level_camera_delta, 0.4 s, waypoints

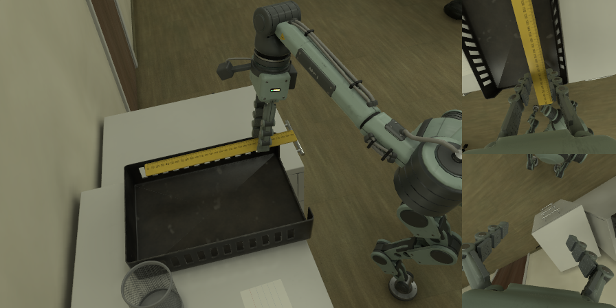R 206 398 1061, 0 100 0, -55 0 -83, 116. L -5 555 635, -17 98 -3, -19 -1 98, 33. Camera 1099, -8 68 73, 99 12 0

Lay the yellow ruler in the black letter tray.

R500500500500500500500 L491557444499500500491
